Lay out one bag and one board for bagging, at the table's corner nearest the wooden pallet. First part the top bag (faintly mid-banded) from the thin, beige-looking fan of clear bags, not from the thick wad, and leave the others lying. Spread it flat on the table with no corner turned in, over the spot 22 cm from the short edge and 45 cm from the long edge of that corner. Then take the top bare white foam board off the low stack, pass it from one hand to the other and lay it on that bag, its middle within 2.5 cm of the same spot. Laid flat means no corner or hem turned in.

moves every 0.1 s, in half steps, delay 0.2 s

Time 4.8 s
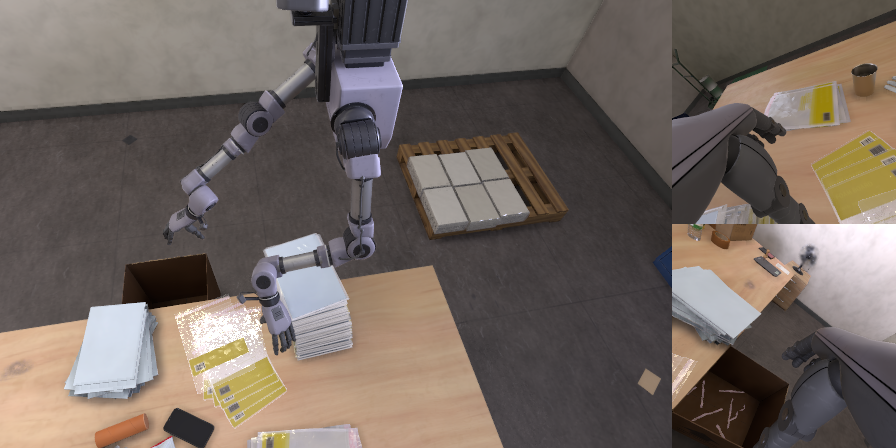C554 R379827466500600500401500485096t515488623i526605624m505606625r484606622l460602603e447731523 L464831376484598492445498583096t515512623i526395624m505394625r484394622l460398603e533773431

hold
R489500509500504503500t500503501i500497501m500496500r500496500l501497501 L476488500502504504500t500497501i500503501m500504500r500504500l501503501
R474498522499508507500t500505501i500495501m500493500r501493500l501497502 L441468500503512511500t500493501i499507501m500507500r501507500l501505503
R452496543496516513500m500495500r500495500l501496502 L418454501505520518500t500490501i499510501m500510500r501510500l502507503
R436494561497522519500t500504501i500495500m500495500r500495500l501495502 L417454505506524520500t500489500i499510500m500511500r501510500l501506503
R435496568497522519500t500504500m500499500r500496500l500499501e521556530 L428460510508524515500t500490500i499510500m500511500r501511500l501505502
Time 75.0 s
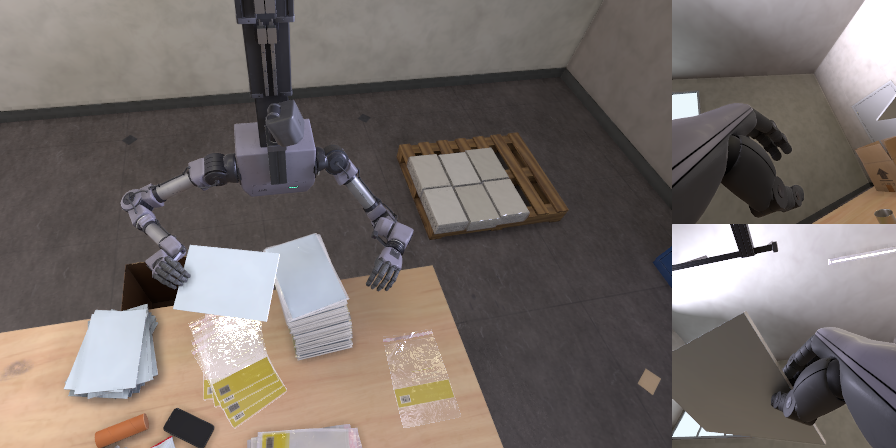C554 R407783403583495445481404479000t515539624i521553625m505553625r489552621l472549609e331829499 L543789403448545427504586550040t515481624i523426626m505425625r487425622l466425609e571849506

R598486503513474512500
R592490500509474508500
R586490501506476505500
R578490498503480503500
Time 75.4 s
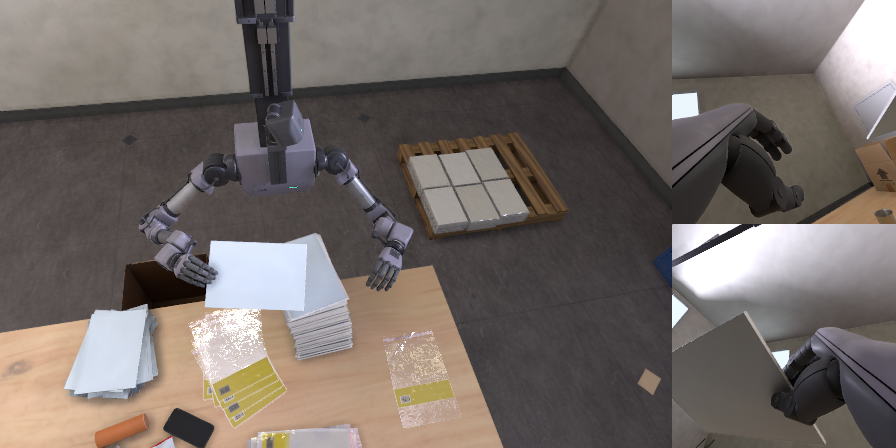C554 R428780404592510461496406466000t515539624i521553625m505553625r489552621l472549609e352848484 L543789403448545427504586550040t515481624i523426626m505425625r487425622l466425609e571849506

R569490499503482503500
R559492498503486503500
R542494498501490501500
R525498499503494500500
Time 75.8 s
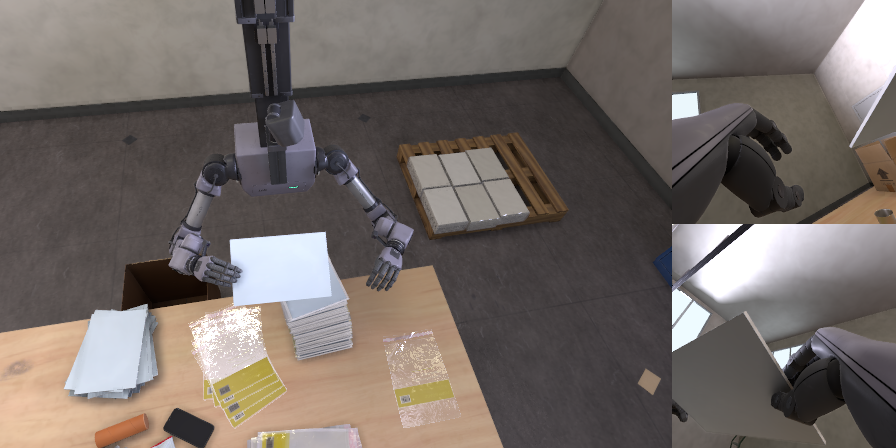C554 R444778405596514476504407463000t515539624i521553625m505553625r489552621l472549609e377857472 L543789403448545427504586550040t515481624i523426626m505425625r487425622l466425609e571849506

R510500501
R503500500
hold
hold
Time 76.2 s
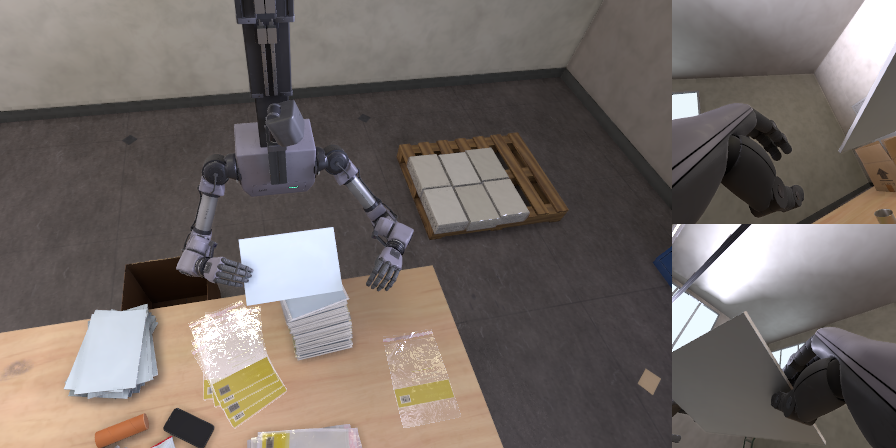C554 R449777405597514479505408462000t515539624i521553625m505553625r489552621l472549609e383858470 L543789403448545427504586550040t515481624i523426626m505425625r487425622l466425609e572848506

L492494512496508507500
L484488523494516516500
L476482535492520520500
Rt503518493i499485494m500497499 L468476541491524524500
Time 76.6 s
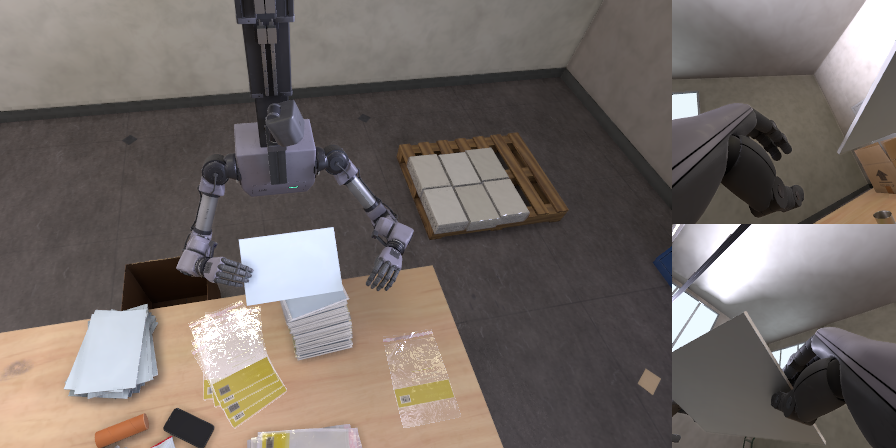C554 R449777404597514479505408462000t515539624i521553625m505553625r489552621l472549609e383858470 L542788405444541429503587549040t515481624i523426626m505425625r487425622l466425609e574848509

L461472545491524527500
L459474544494524527500
L454474542494524527500
L452474537494522527500
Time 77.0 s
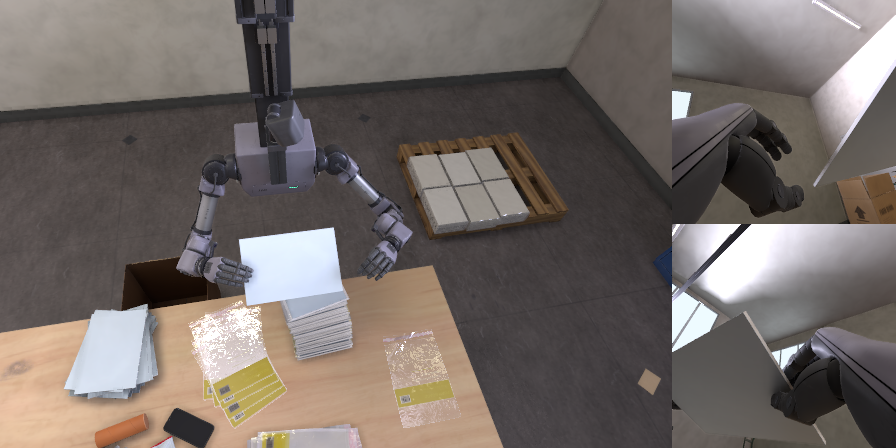C554 R449777404597514479505408462000t516538624i521553626m505553625r489552621l472549609e383858470 L534782414426525437494590543040t515481624i523426626m505425625r487425622l466425609e579846516

L453480525494520521500
L458490513495516517500
L463498502495512512500
L467502494496508507500t500499500i500503500m500502500r500502500l500502500
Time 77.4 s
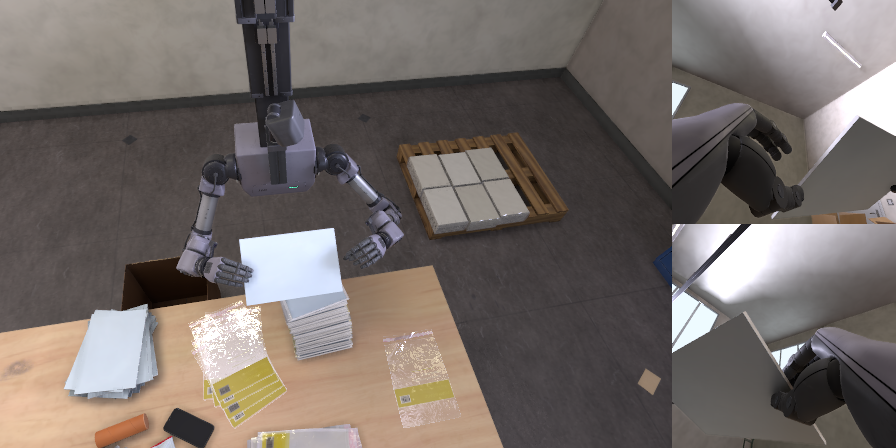C554 R449777405597514479505408462000t516538624i521553626m505553625r489552621l472549609e383858470 L523777421414509449485590541040t515481624i523426626m505425625r487425622l466425609e573851514

L470504489497506503500t500495500i499506499m500505500r500505500l501505500
L474504487497504500500i499507499m500505500l501505500
L480504490i499506500m500505500r500505500l501505500
L484502494499502499500t500497500m500505500r500505500l501505500
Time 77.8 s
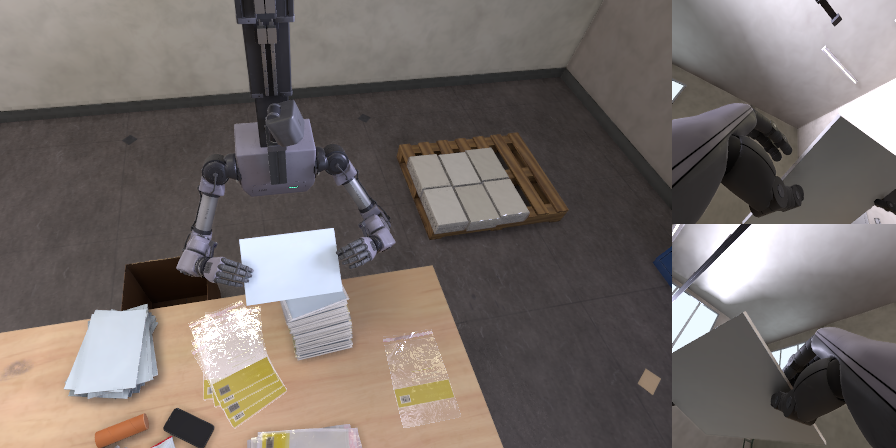C554 R449777404597514479505408462000t516538624i521553626m505553625r489552621l472549609e383858470 L516777420411503454483590540034t515478624i523430625m505429625r487428622l467428609e562857507

L490500496t500497500i500504500m500505500r500505500l501505500
L496500496t500496500i499505500m500505500r500505500l501505500
Lt500496500i499505500m500505500r500505500l501505500
Lt500496500i500505500m500505500r500505500l501505500
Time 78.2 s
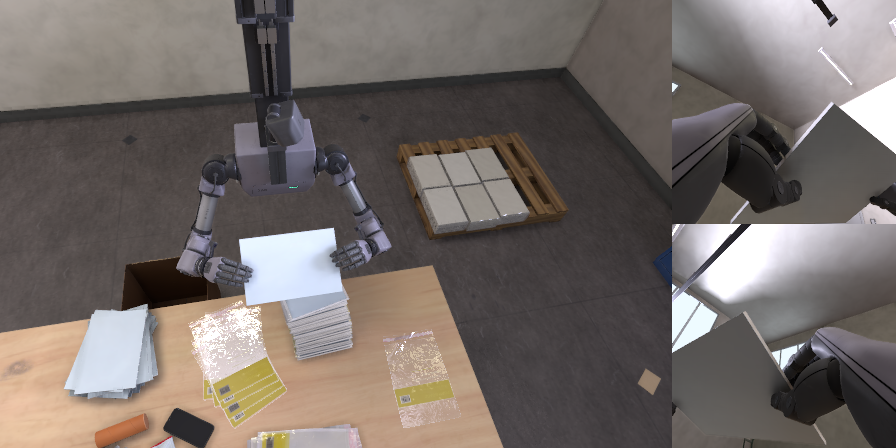C554 R449777404597514479505408462000t516538624i521553626m505553625r489552621l472549609e383858470 L513778419411503455484591539024t515474624i522436625m505435625r488434622l468434609e557859504

Lt500496500i499506500m500505500r500505500l501505500
Lt500496500i499506500m500505500r500505500l501505500
Lt500496500i499506500m500505500r500505500l501505500
Lt500496500i499506500m500505500r500505500l501505500
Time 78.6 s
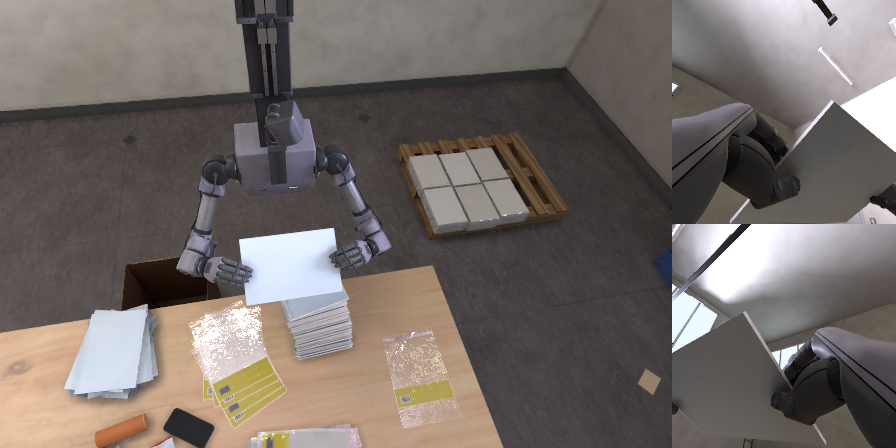C554 R449777404597514479505408462000t516538624i521553626m505553625r489552621l472549609e383858470 L513778418411503455484591539013t515470624i521443626m505441625r488440622l469441609e557859504

Lt500496500m500505500r500505500l501505500
Lt500495500m500505500r500505500
Lt500497499i500505498m500501499r500505500l501503500
Lt501489496i499509496m500502498r501506500l501504500
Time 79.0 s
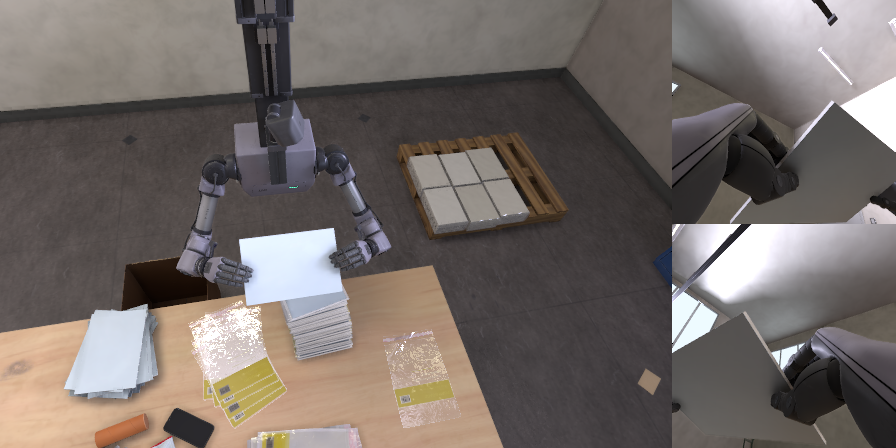C554 R449777404597514479505408462000t516538624i521553626m505553625r489552621l472549609e383858470 L513778418411503455484591539004t515466624i521448626m505447626r489447622l471447609e557858504

Lt502482493i499512495m500503497
Lt502479492i499513495m500504498r500504498
Rt501518493i499484493 Lr500505498
hold
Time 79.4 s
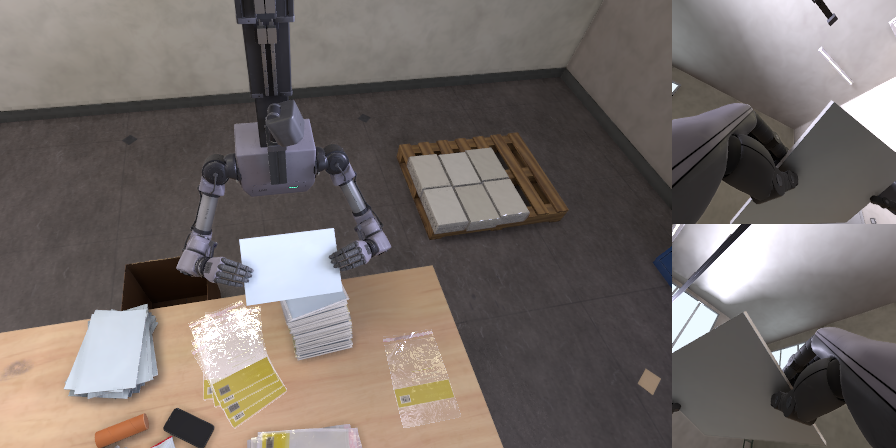C554 R449777404597514479505408462000t516538624i521553626m505553625r489552621l472549609e383858470 L513778418411503455484591539000t515464624i521449626m505449624r489451623l471451610e557859504

Lr500504498
Lr500504498
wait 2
Rt501509497i499492497m500498499r500499499
Rt501500500i500499500m500499500r500499500
Rt500499500i500501500m500501500r500501500l500501500
Rr500501500
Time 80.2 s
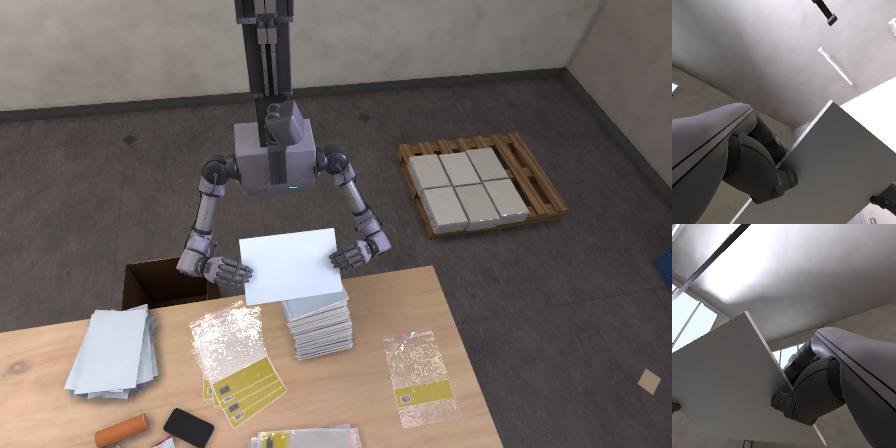C554 R449777404597514479505408462001t515538624i521554626m505553625r489552621l472549609e383858470 L513778418411503455484591539000t515464624i521449626m505449624r489451622l472451609e557859504

Rt499500500i500501500m500502500r500502500l500502500
Rt500499500m500502500r500502500l500502500
Rt500495500i500505499m500505500r500505500l499504500
Rt500490500i501511499m500509500r499511500l498511501
Rt500489500i501512499m500511500l497513501
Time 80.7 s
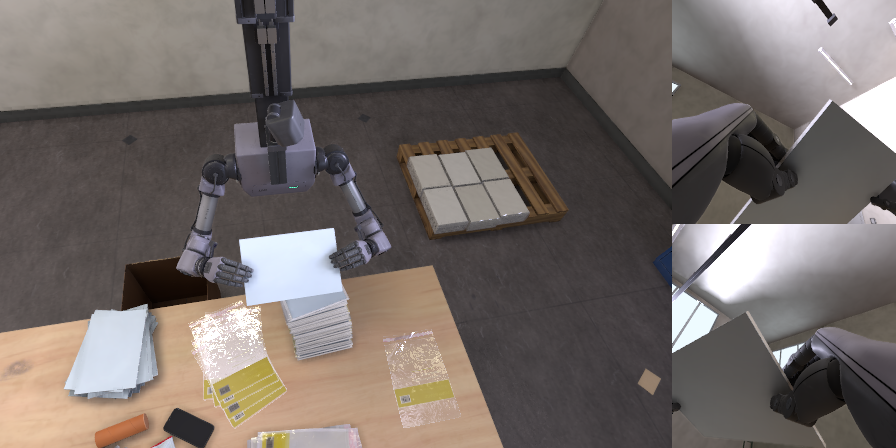C554 R449777404597514479505408462006t515535624i521556626m505556625r489555621l471552609e383858470 L513778418411503455484591539000t515464624i521449626m505449624r489452622l472451609e557858504

Rt500490500i501511500m500511500r499512500l497515500
Rt500495500r499508500
Rl499507500
Rl499503500
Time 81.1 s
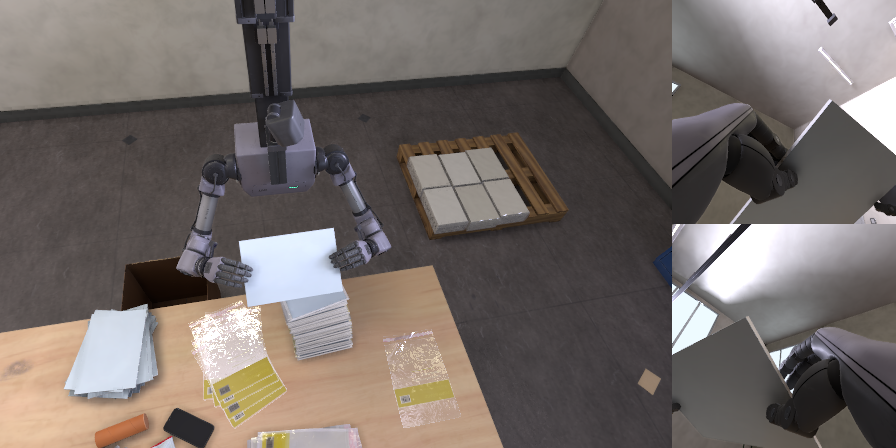C554 R449777404597514479505408462031t515523624i523570625m505569625r487568621l468568609e383858470 L513778418411503455484591539000t515464624i521449626m505449624r489452622l472451609e557859504

hold
Rt500501500
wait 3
R499500501
R496500502
R489498503
R479496505 Lr500505498
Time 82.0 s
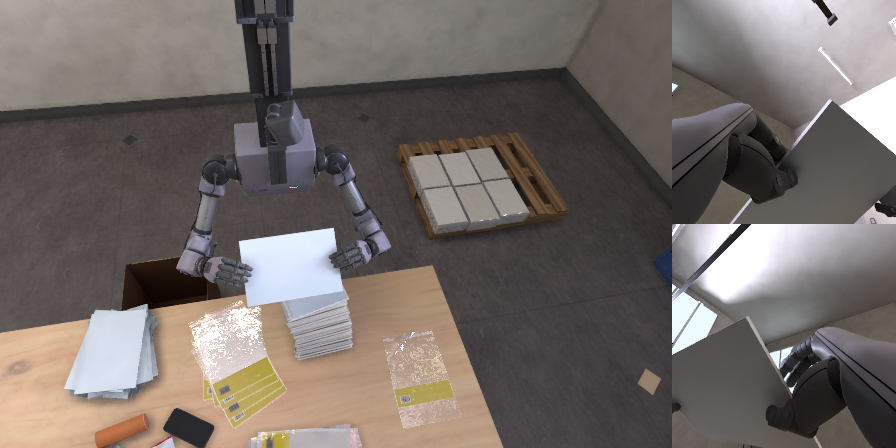C554 R449777405597514479505408462032t515524624i523571625m505570625r487570621l467571609e382857471 L513778418411503455484591539000t515464624i521449626m505449624r489452622l472451609e557858504

R468496506 L499500501
R456494509
R455492510
R458494510
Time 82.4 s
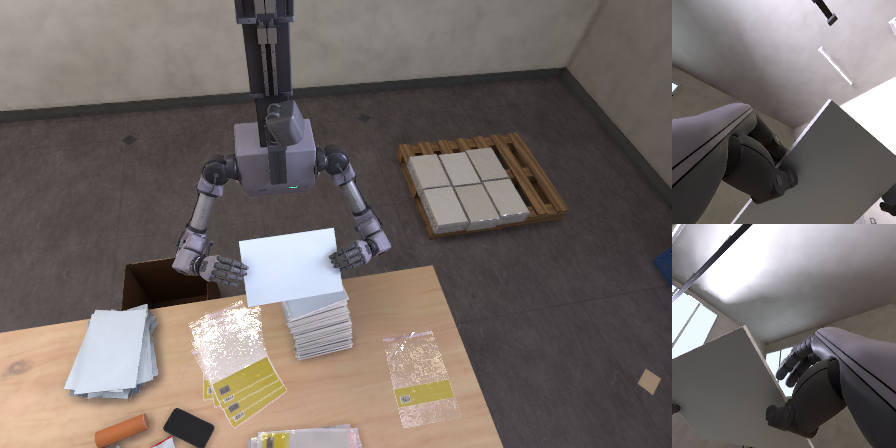C554 R444776406597514479505408462032t515524624i523571625m505570625r487570621l467571609e369853473 L513778419411504455484591539000t515464624i521449626m505450624r489452622l472451609e557859504

R468494508
R479496505
R489498500
hold
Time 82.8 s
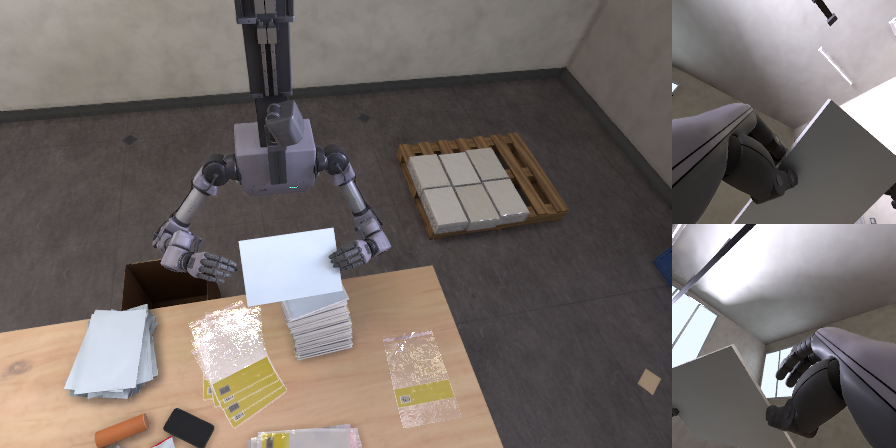C554 R435775408597514479505408462032t515524624i523571625m505570625r487570621l467571609e352844478 L513778419411503455484591539000t515464624i521449626m505450624r489452622l472451609e557859504

R500500500
hold
hold
L518510489501492493500
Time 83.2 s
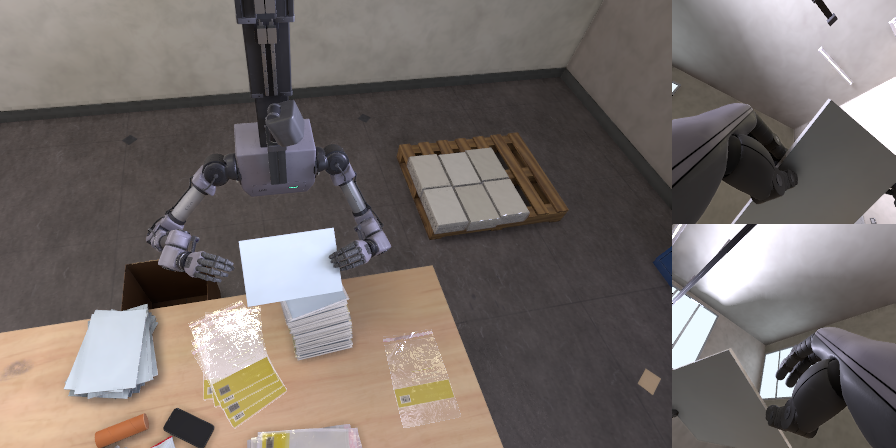C554 R434775408597514479505408462032t515524624i523571625m505570625r487570621l467571609e351843478 L513778419411503455484591539000t515464624i521449626m505450624r489452622l472451609e557859504

L537520480504484484500
L555528472506476479500
L562532468505472477500
L565534465506472476500
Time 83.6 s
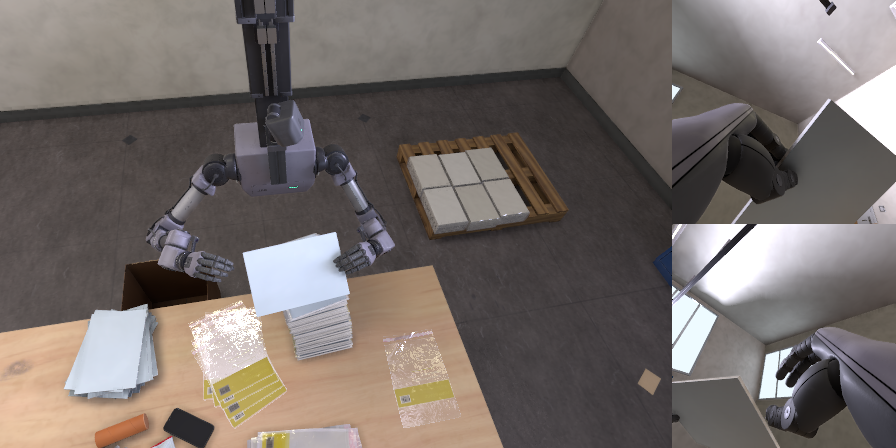C554 R434775408597514479505408462032t515524624i523571625m505570625r487570621l467571609e351843478 L520782415417513446489591540000t515464624i521449626m505450624r489452622l472451609e563856507

L566536463506472476500
L567534466505472474500
L567534466505472474500
L567534466505472474500
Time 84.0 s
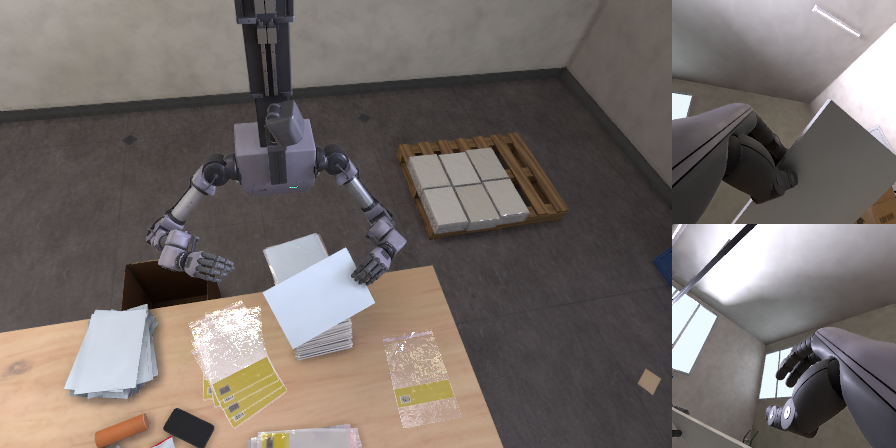C554 R434775408597514479505408462032t515524624i523571625m505570625r487570621l467571609e351843478 L535790407433529431497591542000t515464624i521449626m505450624r489452622l472451609e570852511

L564536466505472474500
L565536465505470474500
L564534466505470474500
L565536465505470474500
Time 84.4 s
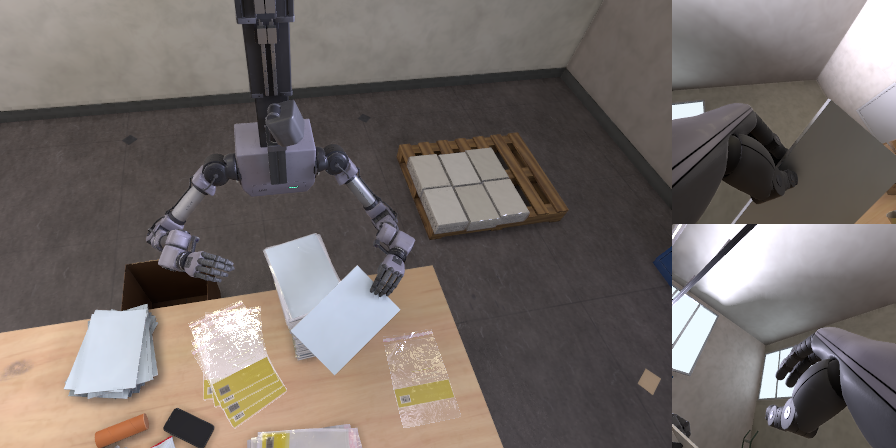C554 R434775408597514479505408462032t515524624i523571625m505570625r487570621l467571609e351843478 L550798399456543421505589545000t515464624i521449626m505450624r489452622l472451609e572851511

L564536463503472476500
L565538462503470476500
L565538462505470477500
L566538463505470477500t503480492m500502499r500505497
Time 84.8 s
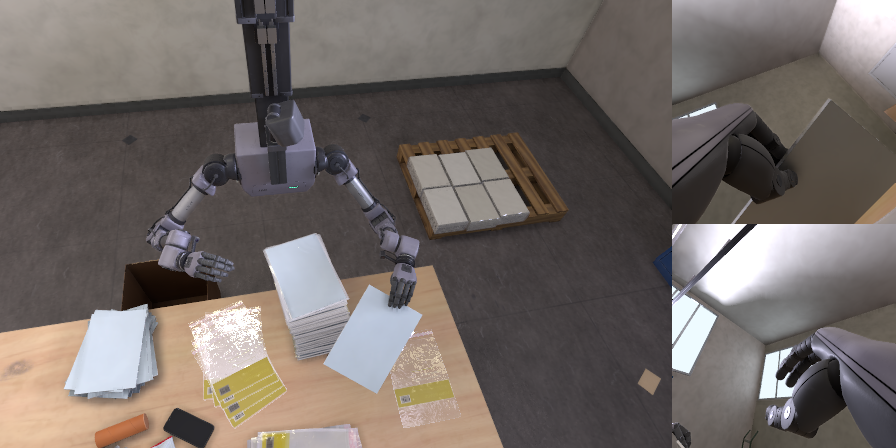C554 R434775408597514479505408462032t515524624i523571625m505570625r487570621l467571609e351843478 L566806391482551416511586550000t515464624i521449626m505450624r489452622l472451609e568852507

L568540462505468477500
L566546463506468479500
L565556465508468480500
L555570469508468486500
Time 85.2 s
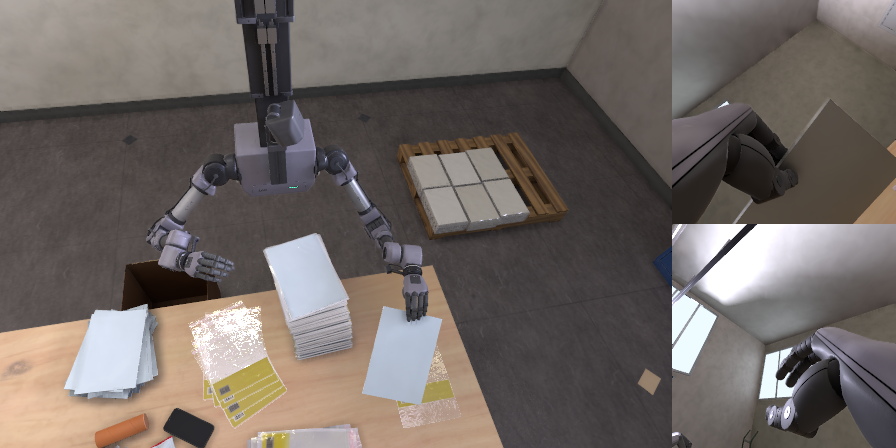C554 R434775408597514479505408462032t515524624i523571625m505570625r487570621l467571609e351843478 L581815383510555417513582556000t516464624i521449626m505450624r489453621l472451609e562854501

L547582475508470488500
L535574483507478493500
L526560489506484497500
L521552492506488500500
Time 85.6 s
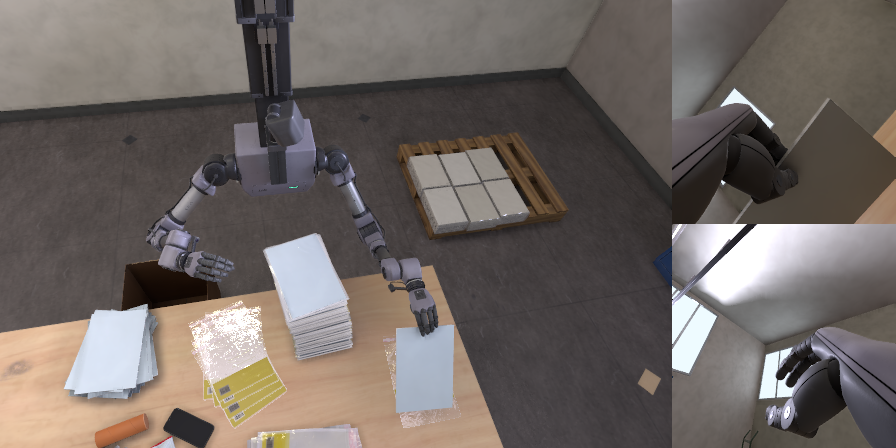C554 R434775408597514479505408462032t515524624i523571625m505570625r487570621l467571609e351843478 L593831378531558425508577563000t516464624i521449626m505450624r489453621l472451609e555856498

L517544494504490501500
L511530497503494500500
L507518498501496499500
L504508498
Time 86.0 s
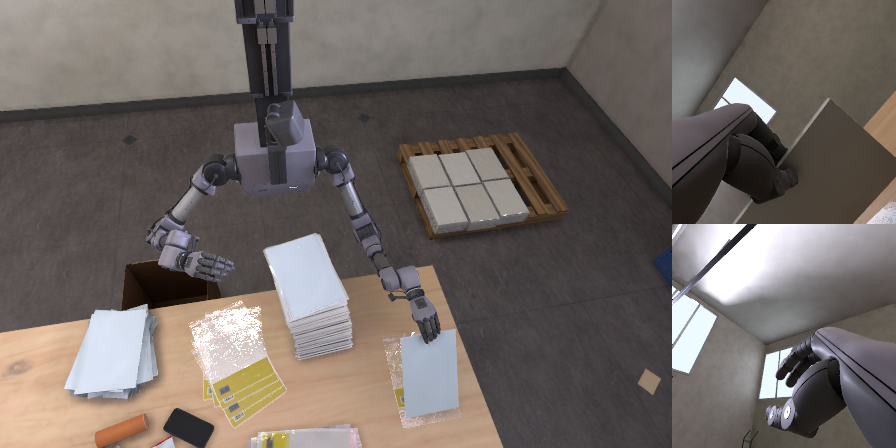C554 R434775408597514479505408462032t515524624i523571625m505570625r487570621l467571609e351843478 L597840377536561429504575566000t516464624i521449626m505450624r489453621l472451609e552857497

Lr500503498
hold
hold
L499502501
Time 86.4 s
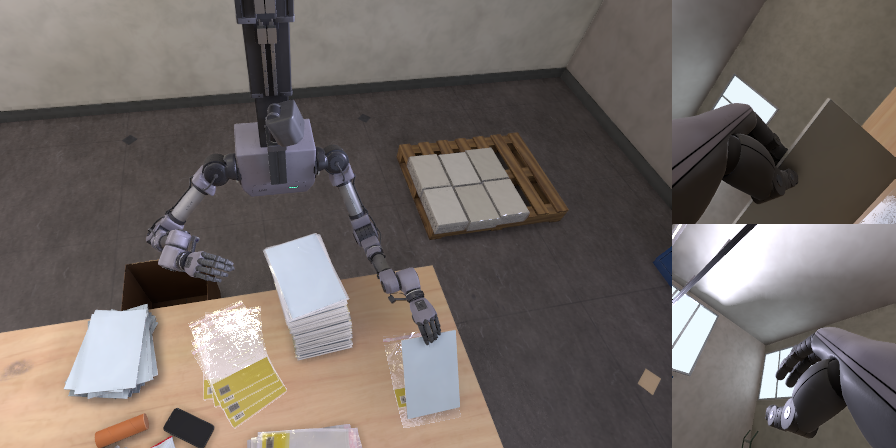C554 R434775408597514479505408462032t515524624i523571625m505570625r487570621l467571609e351843478 L597841377537561430504575566000t516464624i521449626m505450624r489453621l472451609e552858497

L497504503
L496512502
L496518502499502499500
L497522503
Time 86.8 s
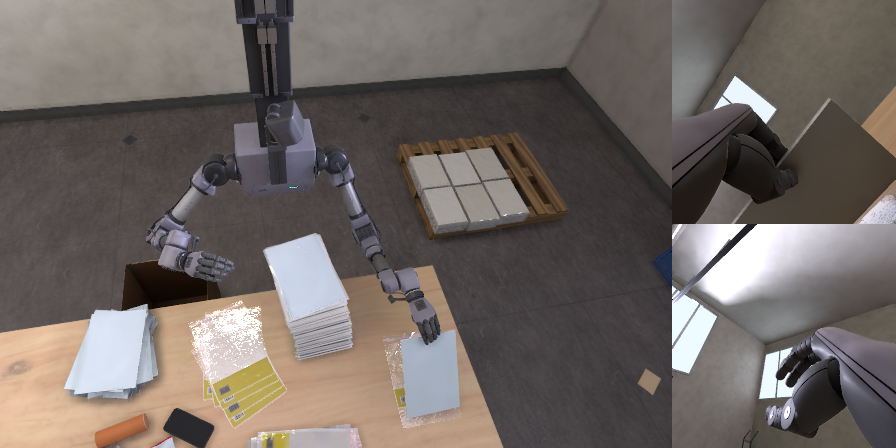C554 R434775408597514479505408462032t515524624i523571625m505570625r487570621l467571609e351843478 L597843377537561430504575566000t516464624i521449626m505450624r489452621l472451609e551858498

L496524504497502497500
L496526504
L495528506499502499500t501485495i499510496r500502499
L496530510501502499500t500495499i500504499m500501500r500501500
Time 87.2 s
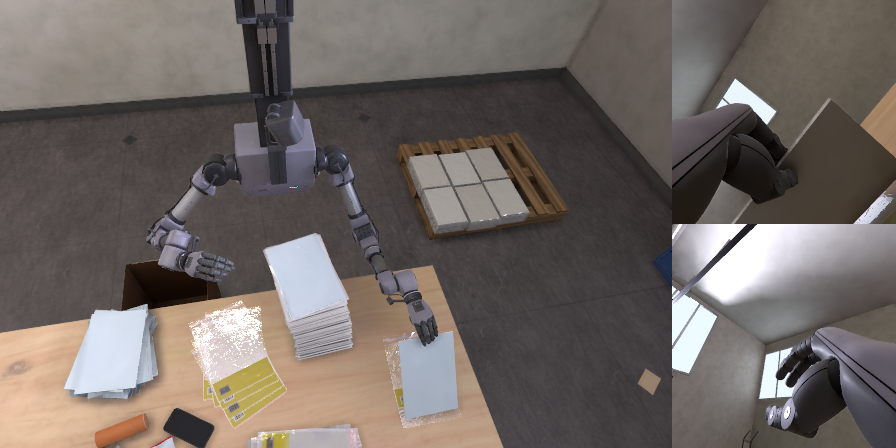C554 R434775408597514479505408462032t515524624i523571625m505570625r487570621l467571609e351843478 L596848378537559428506576565000t516464624i521449626m505450624r489452621l472451609e551860500

L496534516506502500500t500501500i500499500m500499500r500499500
L495532520507500501500l500499500
L494532521509500502500m500499500r500499500l500498500
L494536521509500502500t500500499i500499500m500498500r500498500
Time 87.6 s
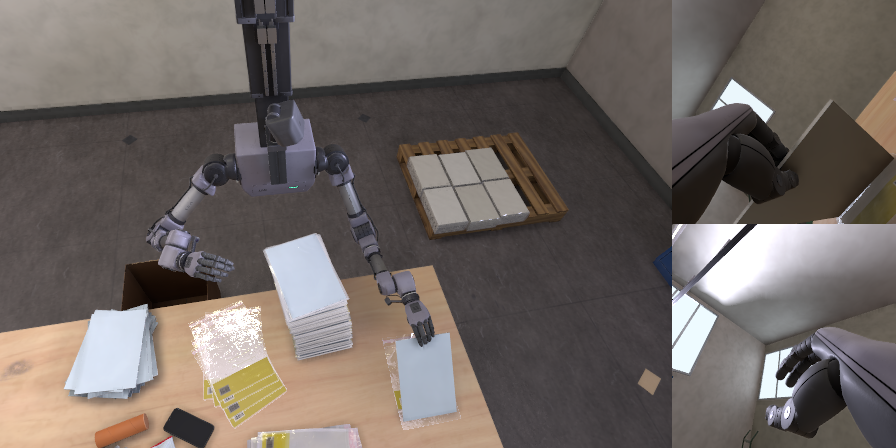C554 R434775408597514479505408462032t515524624i523571625m505570625r487570621l467571609e351843478 L595854381536561430506574567003t516466624i521447626m505449624r489452621l472451609e550862504

L495536520509500502500t500502500i500497500m500496500r500496500l499496500
L497538519509500502500t500506500i501493500m500491501r499493500l499494500
L498540517509500502500t499511500i501485498m500488501r499489500l497487500
L498542517509500502500t499511500i501486499m500488501r499486500l497484500
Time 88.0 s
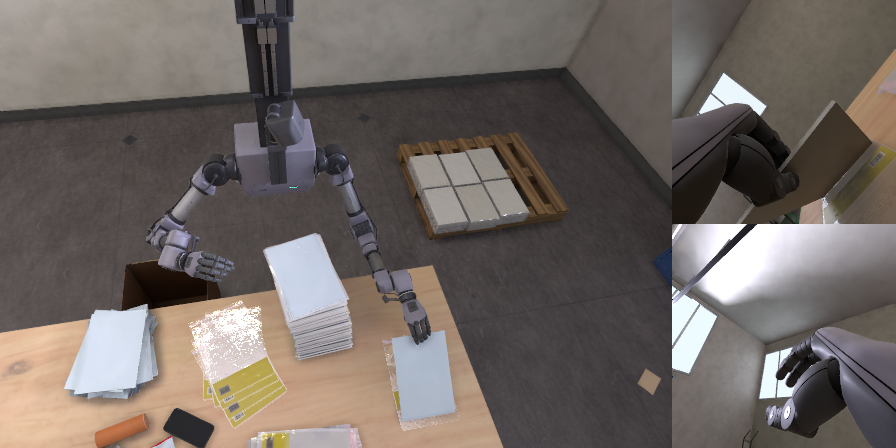C554 R434775408597514479505408462032t515524624i523571625m505570625r487570621l467571609e351843478 L594862386535566434505569572010t516469624i521444626m505444624r489448621l471447609e550864508

L496542516509500502500t499511500i501487499m500487500r499484500
L496542513509498505500t500508500i501492500m500490500r499490500l497488500
L498542511509498505500r499491500
L498538509507500504500
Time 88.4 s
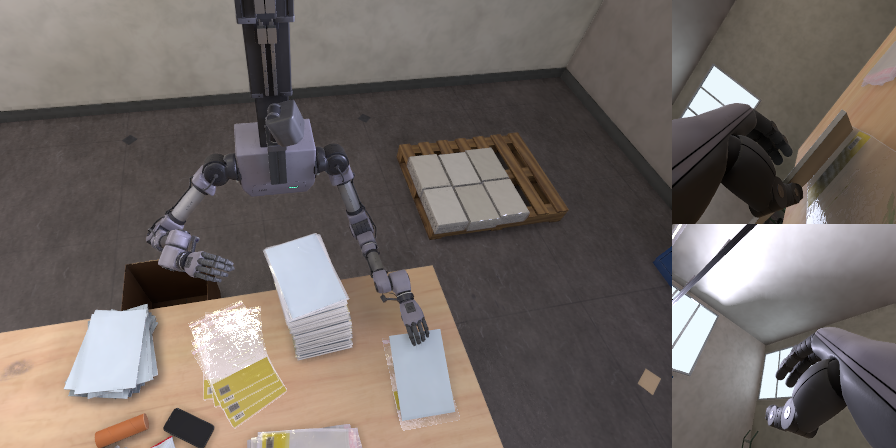C554 R434775408597514479505408462032t515524624i523571625m505570625r487570621l467571609e351843478 L593872389533571438503565576039t515482624i523428625m505429625r487430621l467430609e549866511

L498538509507500504500
L499540507507498504500l500499500
L500540508509498505500
L500538508512498508500
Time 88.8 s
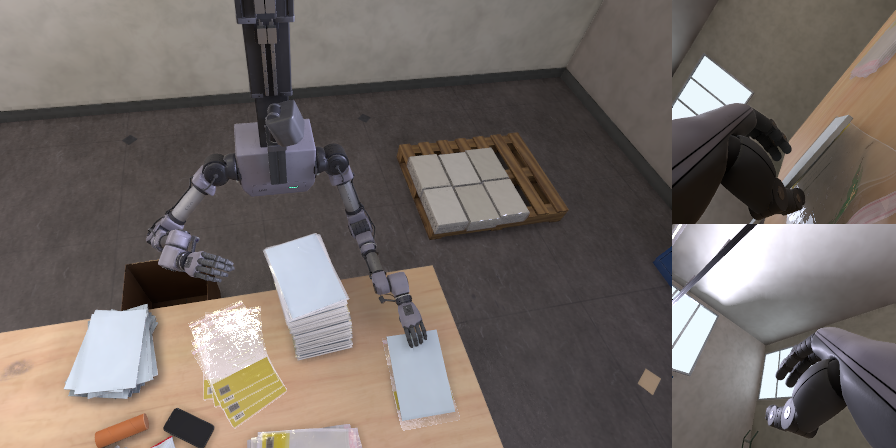C554 R434775408597514479505408462032t515524624i523571625m505570625r487570621l467571609e351843478 L592880391532575442500561579043t515484624i523426625m505426625r487425621l466425609e548867513

L500534508516496509500
L502528507519494512500
L500520506520494513500
L503516506525492515500
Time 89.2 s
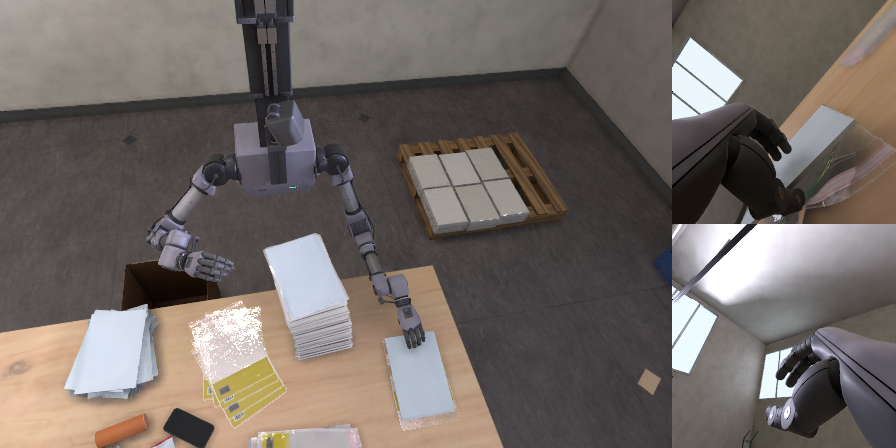C554 R434775408597514479505408462032t515524624i523571625m505570625r487570621l467571609e351843478 L592888393527583452494552585044t515484624i523426625m505426625r487425621l466425609e547867512

L503512506529492516500
R500500500 L503510506530490517500
L503506506529490516500
L503506506526490513500t500499500
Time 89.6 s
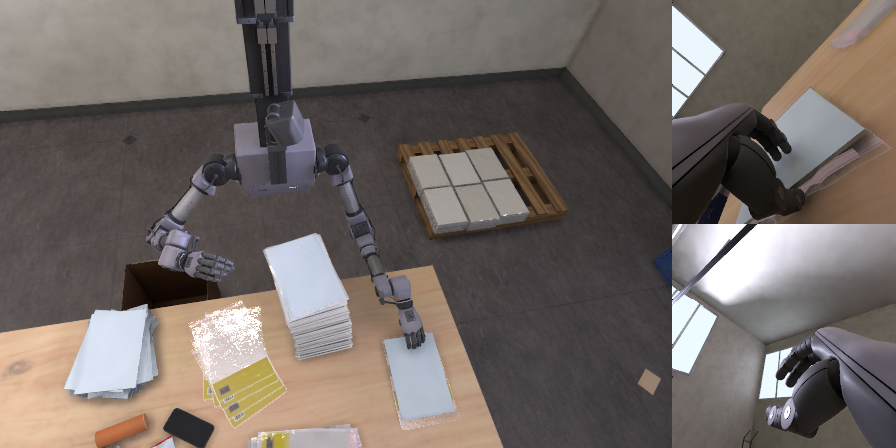C554 R434775408597514479505408462032t515524624i523571625m505570625r487570621l467571609e351843478 L593892395519594471484533593043t515484624i523426625m505426625r487425621l466425609e548864506

L503506506523492510500t500498500
L502504504517494508500
L500502503512496505500t500497500
hold
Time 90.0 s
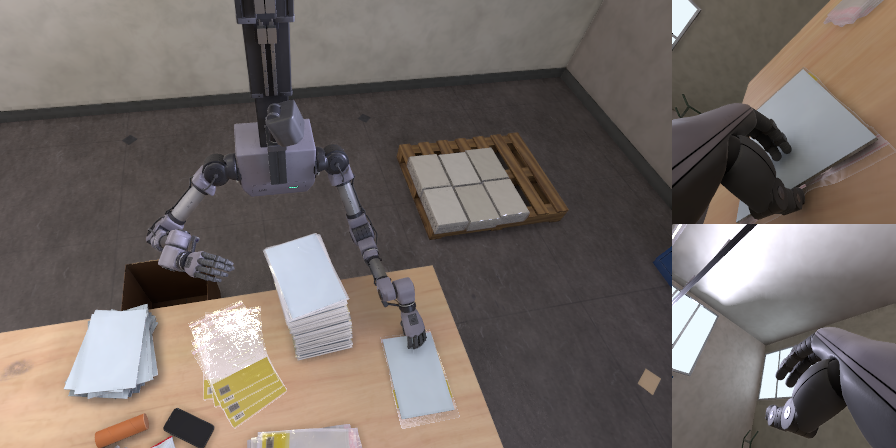C554 R434775408597514479505408462032t515524624i523571625m505570625r487570621l467571609e351843478 L593893397512598488476515596042t515483624i523426625m505426625r487425621l466425609e549861499

hold
hold
L501498501t500501500i500499500m500499500r500499500l500499500
L501494501
L500488503m500499500
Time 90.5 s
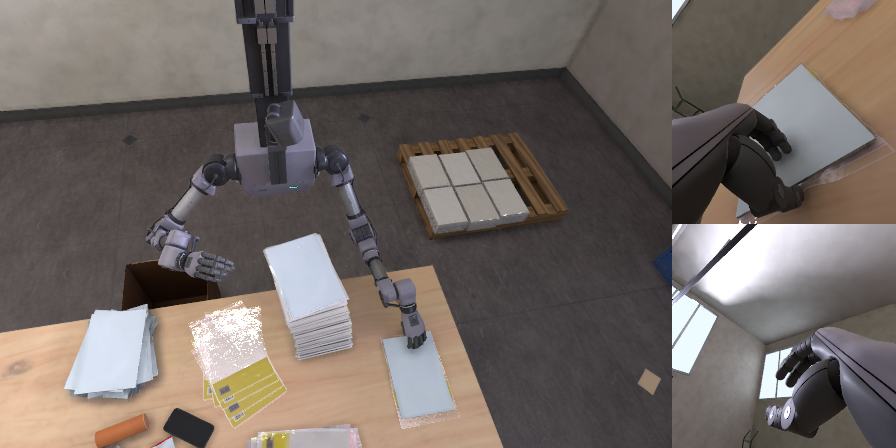C554 R434775408597514479505408462032t515524624i523571625m505570625r487570621l467571609e351843478 L593893398512599490475513596040t515481624i523426625m505426625r487425621l466425609e549860499

L499482507497500500500t500502500i500497500m500497500r500498500l500498500
L499472510493500502500t500505500i501494500m500494500r500494500l499495500
L499462513490498502500t500509500i501491500m500491500r499491500l498492500
L498450517483498504500t500511500i501490500m500490500r499490500l498490500
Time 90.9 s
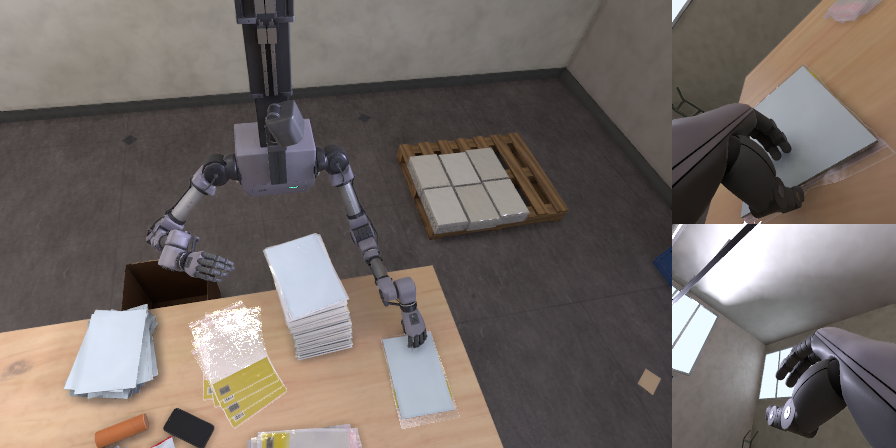C554 R434775408597514479505408462032t515524624i523571625m505570625r487570621l467571609e351843478 L593890399512599488475514596044t515483624i523424625m505424625r487424621l466423610e550861501

L498440520478500504500t500509500i501491500m500491500r499491500l499495500
L498436523476500502500t500506500
L497428524476498500500l500498499
L494422527476498497500
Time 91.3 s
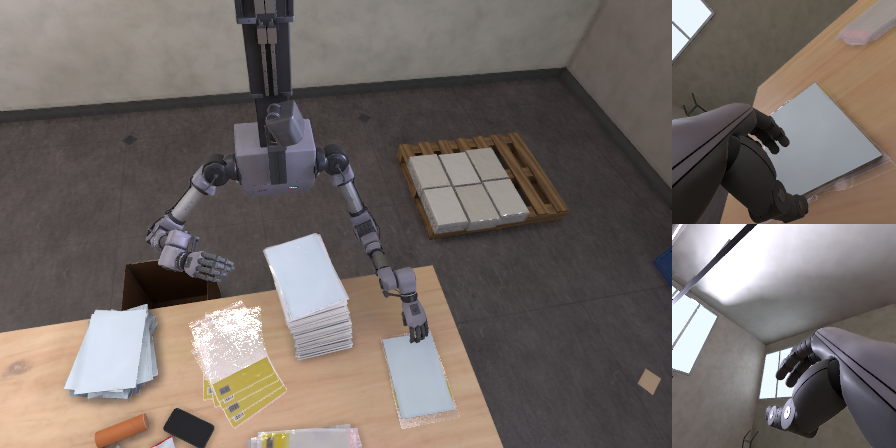C554 R434775408597514479505408462032t515524624i523571625m505570625r487570621l467571609e351843478 L592878402510596475474527593067t515494624i524412625m505412625r486412621l464414610e555862510

L494416530477498495500
L494416530477498495500
L496416528479498494500
L495424526480498495500
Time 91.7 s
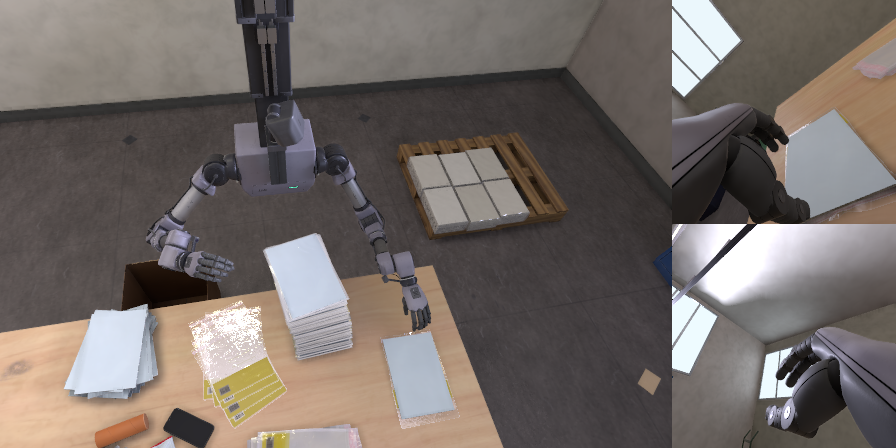C554 R434775408597514479505408462032t515524624i523571625m505570625r487570621l467571609e351843478 L591861407513590459473543586070t515496624i524411625m505411625r485410621l463411609e562862521

L495434520483498495500
L496456516487498496500
L498474509
hold
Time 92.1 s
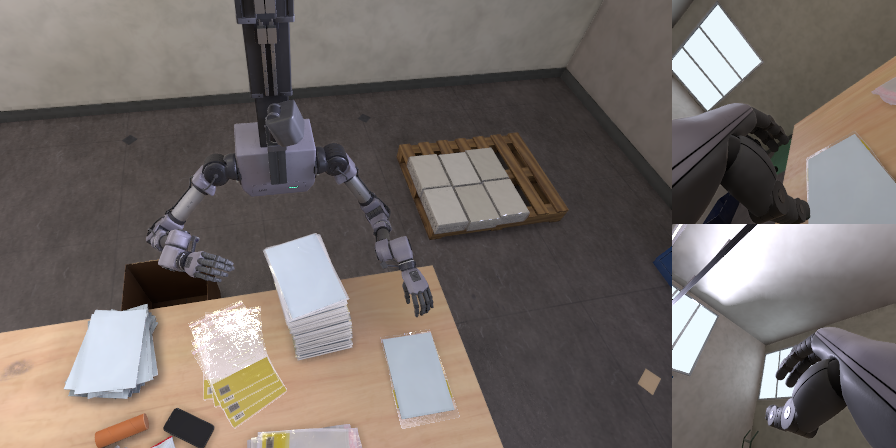C554 R434775408597514479505408462032t515524624i523571625m505570625r487570621l467571609e351843478 L590845412518583447474556579070t515496624i524411625m505411625r485410621l463411609e568859528

L500496500
hold
hold
L500500500499500499500
